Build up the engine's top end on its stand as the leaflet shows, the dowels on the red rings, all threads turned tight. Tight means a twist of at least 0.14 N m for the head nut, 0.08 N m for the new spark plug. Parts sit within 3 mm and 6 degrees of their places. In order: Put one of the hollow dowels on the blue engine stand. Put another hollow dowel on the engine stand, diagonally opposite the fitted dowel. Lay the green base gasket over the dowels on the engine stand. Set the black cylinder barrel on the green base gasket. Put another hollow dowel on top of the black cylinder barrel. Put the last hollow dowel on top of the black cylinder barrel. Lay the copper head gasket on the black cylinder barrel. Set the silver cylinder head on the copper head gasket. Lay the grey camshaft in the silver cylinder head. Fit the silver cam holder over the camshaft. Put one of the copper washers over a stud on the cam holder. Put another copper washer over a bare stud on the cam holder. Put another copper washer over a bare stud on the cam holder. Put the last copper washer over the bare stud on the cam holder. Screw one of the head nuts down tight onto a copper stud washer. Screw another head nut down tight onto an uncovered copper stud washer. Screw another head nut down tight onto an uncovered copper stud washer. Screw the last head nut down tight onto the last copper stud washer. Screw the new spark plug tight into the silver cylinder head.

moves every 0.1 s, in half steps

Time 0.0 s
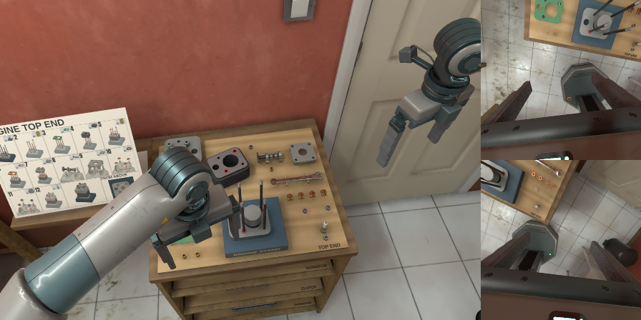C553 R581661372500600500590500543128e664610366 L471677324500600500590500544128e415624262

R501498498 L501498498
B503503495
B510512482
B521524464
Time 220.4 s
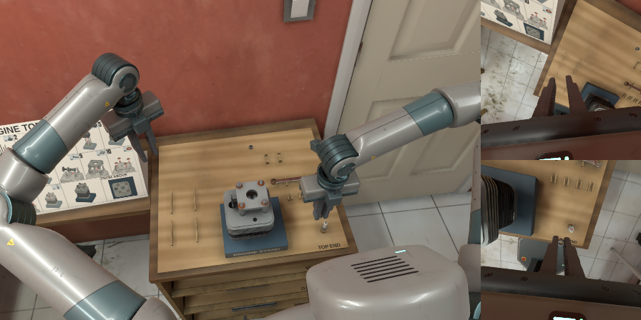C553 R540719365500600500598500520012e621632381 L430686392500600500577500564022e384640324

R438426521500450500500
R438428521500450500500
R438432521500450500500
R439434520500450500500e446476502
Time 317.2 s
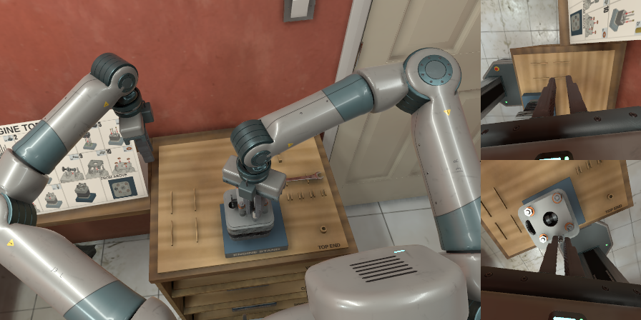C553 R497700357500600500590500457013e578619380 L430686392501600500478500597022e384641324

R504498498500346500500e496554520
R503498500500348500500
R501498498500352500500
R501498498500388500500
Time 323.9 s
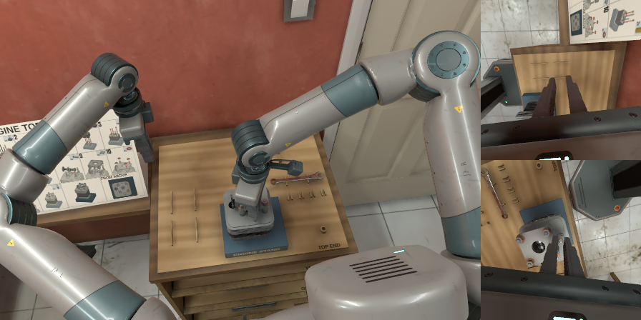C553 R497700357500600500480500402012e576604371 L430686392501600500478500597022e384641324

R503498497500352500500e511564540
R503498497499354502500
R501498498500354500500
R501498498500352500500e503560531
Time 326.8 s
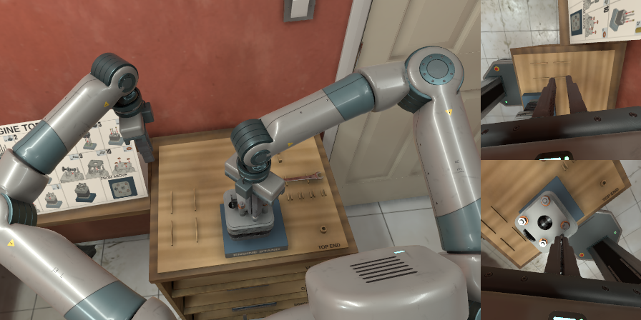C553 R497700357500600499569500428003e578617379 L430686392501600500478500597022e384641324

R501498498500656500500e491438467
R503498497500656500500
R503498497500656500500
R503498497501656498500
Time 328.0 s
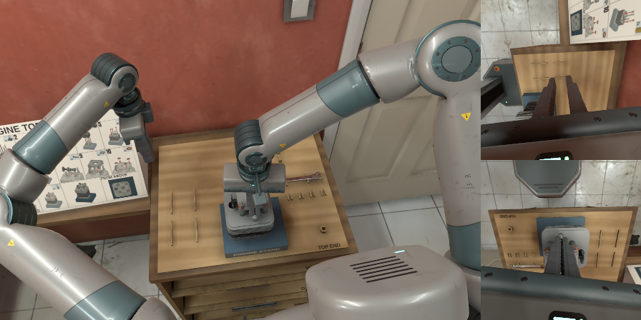C553 R497700357500600499400500504003e570587356 L430686392501600500478500597022e384641324

R503498497501656498500
R503498497501658498500
R501498498501658498500
R501498498500652500500
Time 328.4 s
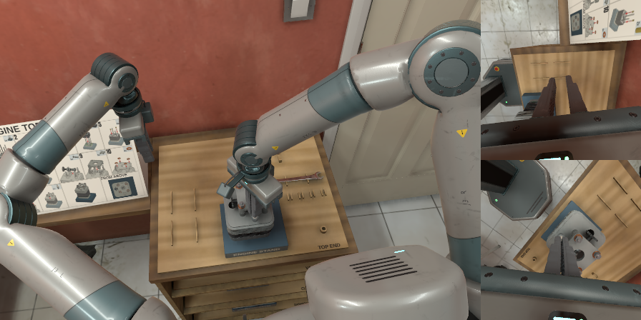C553 R497700357500600500444500583003e562578343 L430686392501600500478500597022e384641324

R501498498502614501500
R501498498502570501500
hold
hold
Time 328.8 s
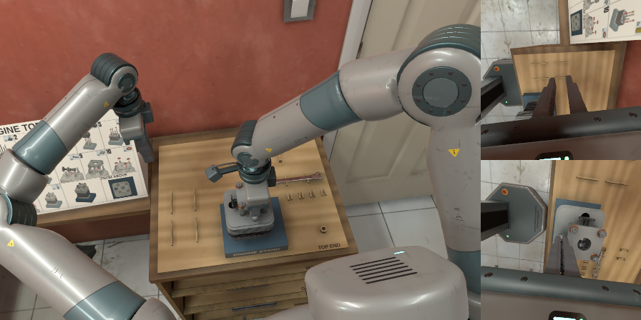C553 R497700357500600500489500599003e556575334 L430686392501600500478500597022e384641324

hold
hold
R501498498500500500510
R501498498500500500509
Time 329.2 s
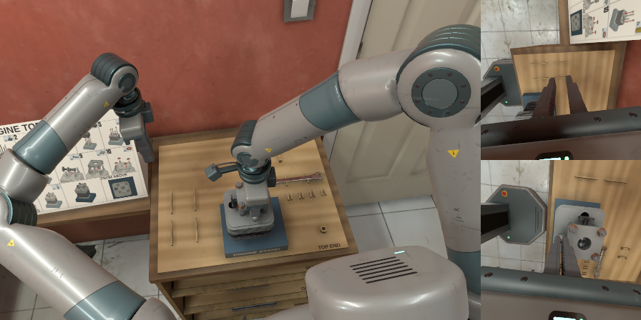C553 R497700357500600500492500600013e556575334 L430686392501600500478500597022e384641324

R504498498500494500500
R504498498500458500500
R504498498500414500500
R503498497500376500500
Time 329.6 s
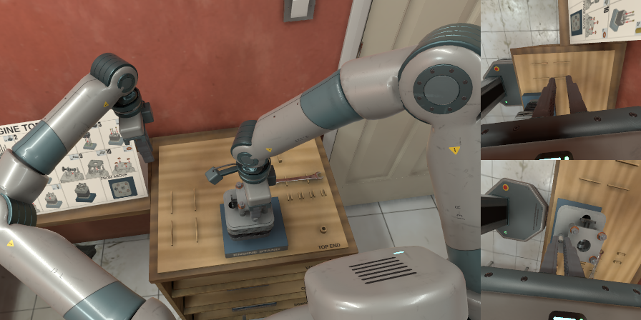C553 R497700357500600500476500597012e558576337 L430686392501600500478500597022e384641324

R503500500500358500500
R501500498500350500500
R501498498502348501500
R501498498502346501500
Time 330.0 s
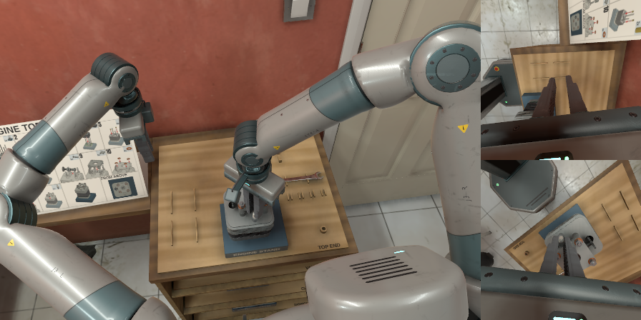C553 R498700357500600500421501561012e566582349 L430686392501600500478500597022e384641324

R503498500502346501500
R503498500500346500500
R503498500500346500500
R501498498500346500500
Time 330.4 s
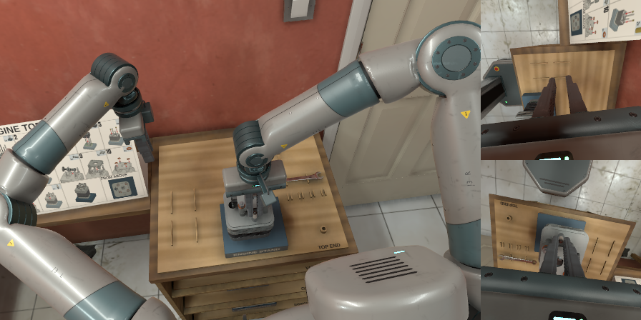C553 R498700357500600500403500474012e572592361 L430686392501600500478500597022e384641324

R501500498500346500500
R501500498500346500500e521572559
R501498498500346500500
R503498500500346500500
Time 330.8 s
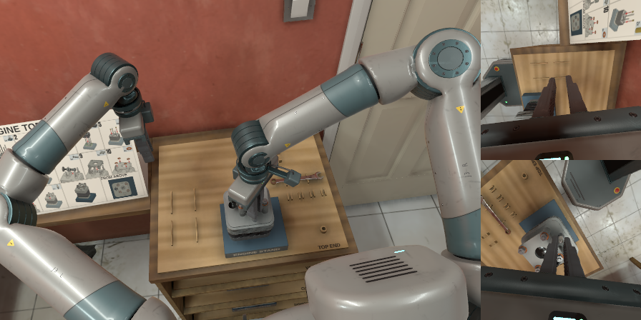C553 R497700357500600500453500412012e576602370 L430686392501600500478500597022e384641324

R503498497500346500500e512568544
R503498497500346500500
R503498497500346500500
R503498500500346500500e506564534
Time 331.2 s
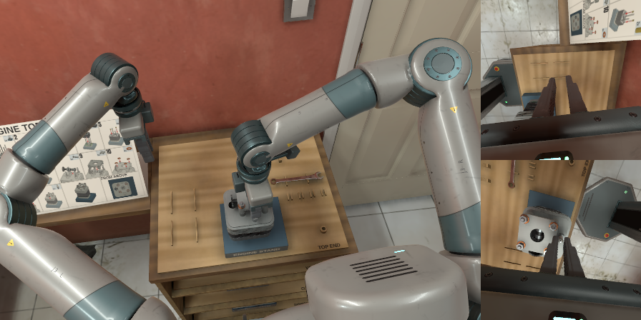C553 R497700357500600500522500403012e578612377 L430686392501600500478500597022e384641324

R503500500500346500500
R503500500500346500500
R503500497500346500500e498558524
R503498497500346500500
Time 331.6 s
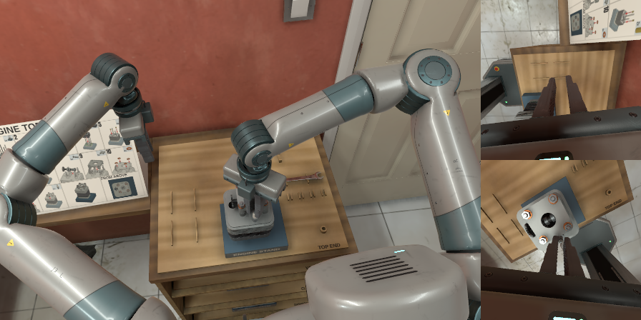C553 R497700357500600500591500459012e578622381 L430686392501600500478500597022e384641324

R503498497500350500500
R503498497500386500500
R501498498500430500500
hold
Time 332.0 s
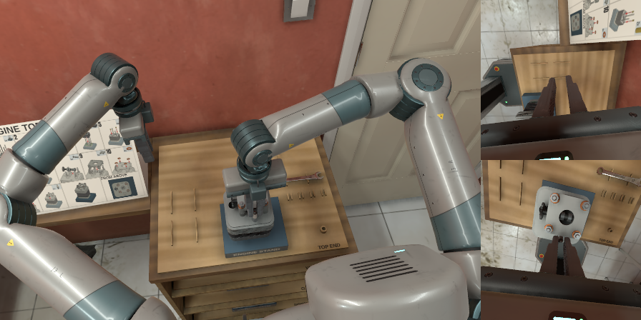C553 R498700357500600500598500520012e578628384 L430686392501600500478500597022e384640324

R501498498501488498488
hold
R503498497500504500500
R503498497500542500500e502484494
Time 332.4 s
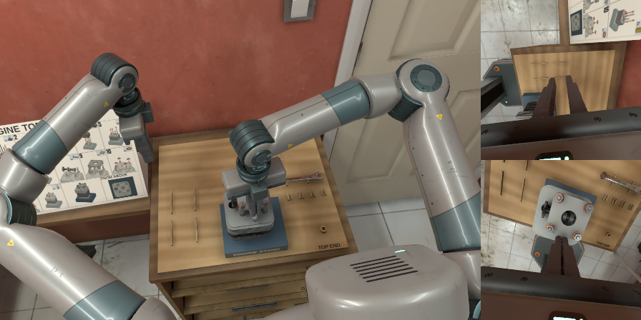C553 R497700357500600500596500528002e578629384 L430686392501600500478500597022e384640324

R501498498500586500500
R501500498500624500500
R501500498500644500500e500452482
R501500498500652500500
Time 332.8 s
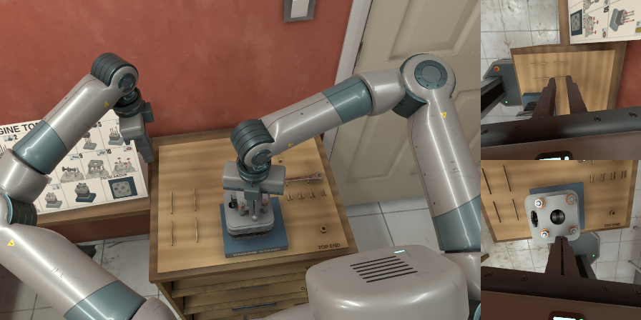C553 R498700357500600499597500476002e578623382 L430686392501600500478500597022e384641324

R501498498500654500500
R501498498500656500500
R501500498500656500500e493444471
R501500498501656498500
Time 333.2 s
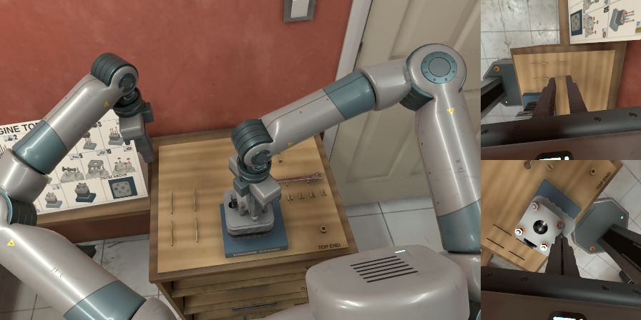C553 R497700357500600499549499413002e578615378 L430686392501600500478500597022e384641324

R501500498501656498500
R501498498501656498500
R503498500502656501500e488438458
R503498500502656501500
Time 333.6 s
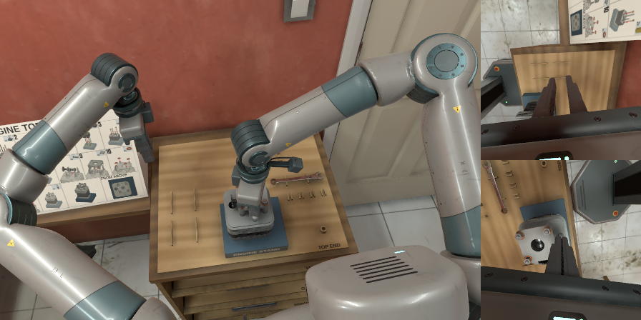C553 R497700357500600500469500405002e576605372 L430686392501600500478500597022e384641324

R503498500502656501500
R503498500500656500500e475434445
R503498500500656500500
R504498498500656500500
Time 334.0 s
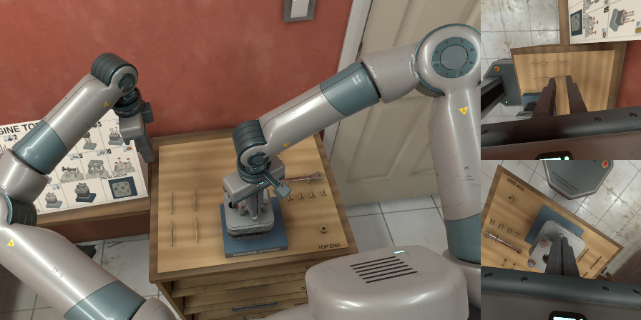C553 R497700357500600500409500458002e574595364 L430686392501600500478500597022e384641324

R504498498500654500500
R504498498501654498500
R504498498501650498500
R503498500501614498500
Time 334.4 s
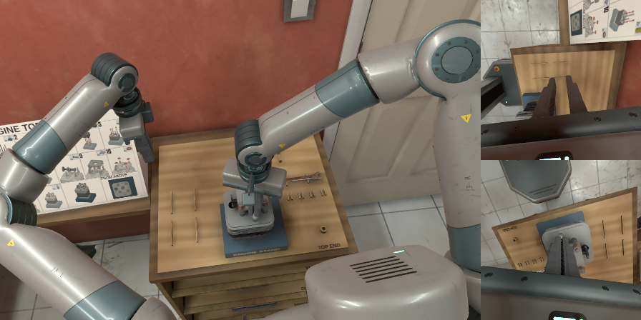C553 R497700357500600500407500537003e569585354 L430686392501600500478500597022e384641324

R501498498501570498500
hold
hold
hold
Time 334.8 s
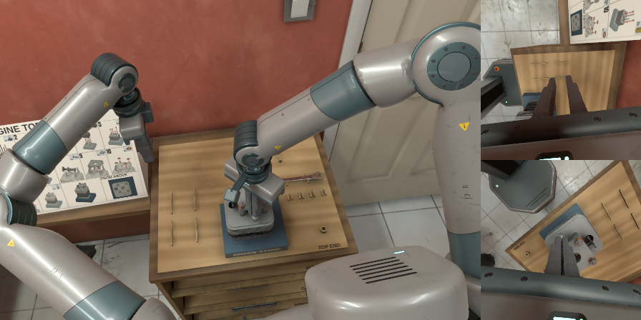C553 R497700357500600500422500563002e566582349 L430686392501600500478500597022e384641324

hold
R503498500502502501523
hold
hold
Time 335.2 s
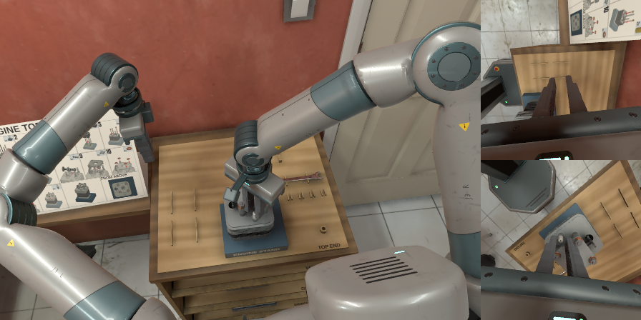C553 R497700357500600500423500564025e566582349 L430686392501600500478500597022e384641324

R503500497500500500500
R503500497500496500500
R503500497500468500500
R501498498500434500500
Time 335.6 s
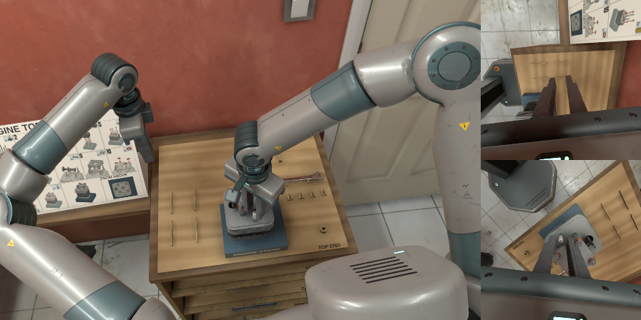C553 R497700357500600500421500561025e566582349 L430686392501600500478500597022e384641324

R501498498500406500500
R503498500500392500500
R503498500500386500500
R503498497502388501500
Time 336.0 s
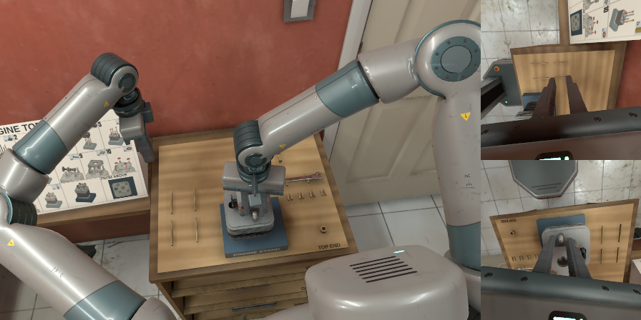C553 R497700357500600500400500506025e570588357 L430686392501600500478500597022e384641324

R504498493512414502500
R504496485526448503500
R505494481539478506500
R505492475546492510500e455414392
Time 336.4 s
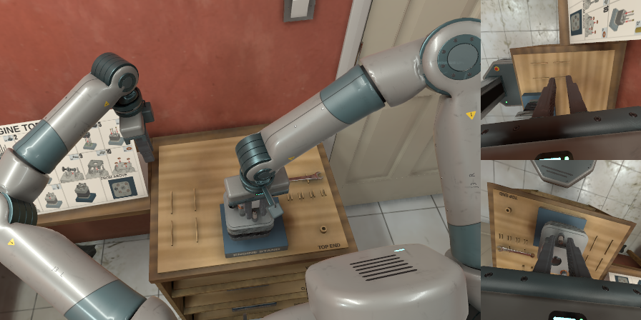C553 R498700356497599513403500477025e571587356 L430686392501600500478500597022e384641324

R506496477548498511500
R508502481545500512500e437432385
R505522494532500508500e443474437
R502542507519500505500e451510487
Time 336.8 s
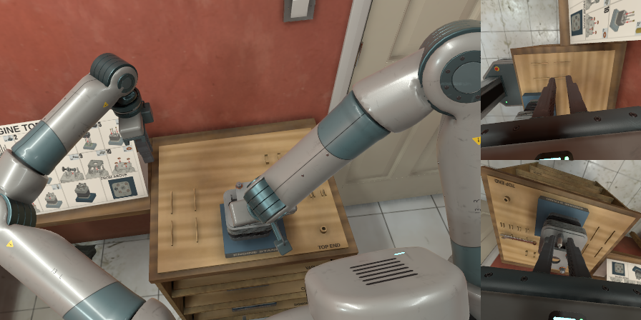C553 R498701353492593535403500476025e562575339 L430686392501600500478500597022e384641324

R499552517e457528517
R497550519
R500534513
hold
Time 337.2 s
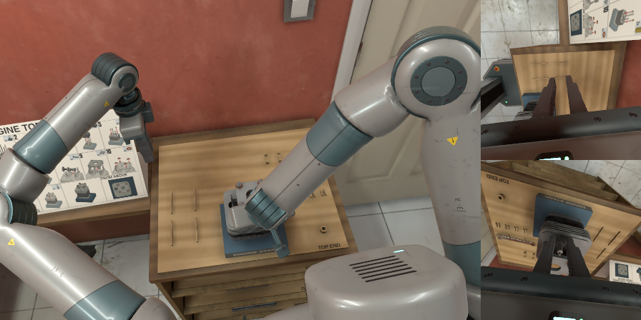C553 R498708356491593536403500476025e557579341 L430686392501600500478500597022e384641324

hold
R503500497500500500476
hold
hold
hold
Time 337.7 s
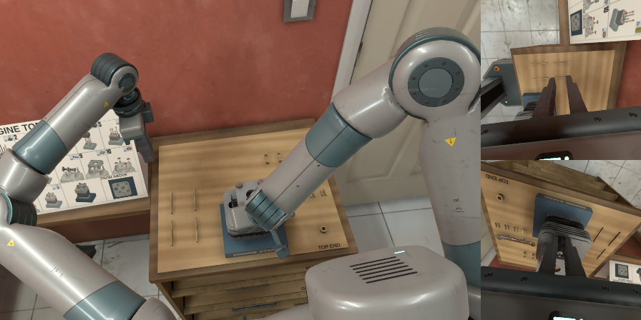C553 R498709356491593537403500476015e556580341 L430686392501600500478500597022e384641324

R501500498500502500500
R501500498500510500500e497512516
R501500498500520500500e497520526
R501500498500530500500
R501500498500536500500
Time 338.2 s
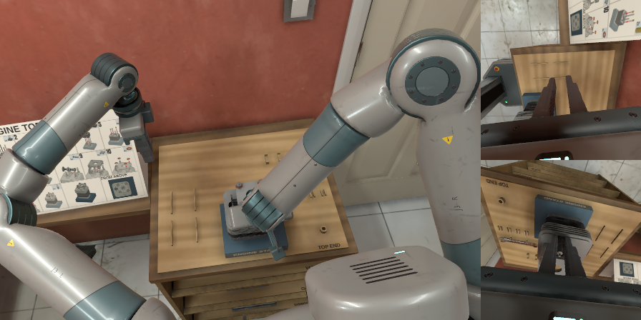C553 R498709356493593537402500481015e555581343 L430686392501600500478500597022e384641324

R501500498500538500500
R501500498500536500500
R501500498500528500500
hold
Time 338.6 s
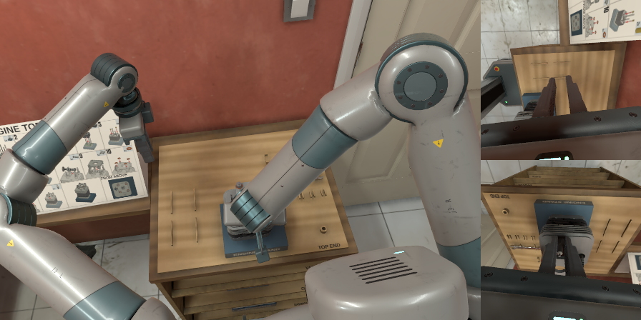C553 R497709356501593538400500501015e552582342 L430686392501600500478500597022e384641324

hold
hold
hold
R501500498499506502510
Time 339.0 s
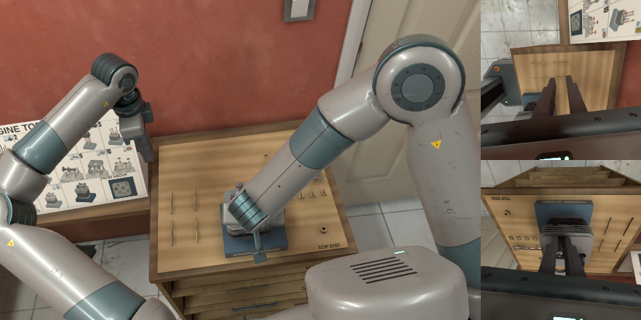C553 R497709356502593538400500503015e551582342 L430686392501600500478500597022e384641324

hold
hold
hold
R503496497
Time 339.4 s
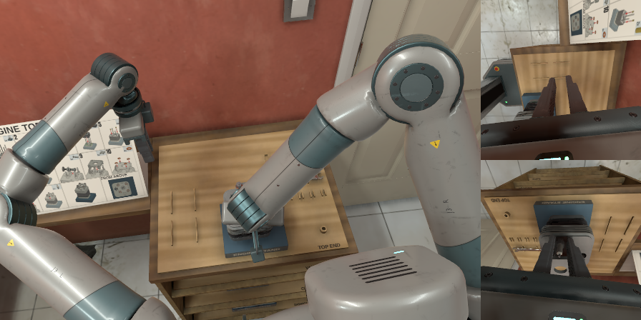C553 R497709356502593537400500506025e551582342 L430686392501600500478500597022e384641324

R503480490
R503458481
R503430471
R504410461500500500540
